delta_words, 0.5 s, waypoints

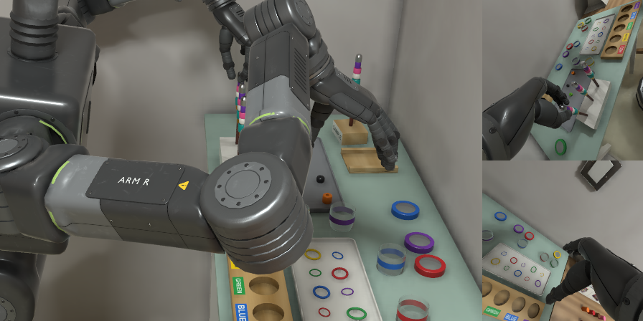R 165 530 987, 0 100 0, 100 0 7, 96, tips 15 -12 123, 21 106 124, 4 106 125, -13 107 122, -28 104 102. L 22 624 1483, 0 100 1, -83 -1 55, 12, tips 18 -33 124, 23 -58 125, 6 -63 125, -10 -41 61, -22 -40 55. Base. Camera 1584, 2 48 88, 100 -4 0

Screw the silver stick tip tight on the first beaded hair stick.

R left 1 up 1 tipaway 0 L left 1 up 1 ccw 29 open 10t497505500i500493501m500497500r500501505l501501505 B500500500
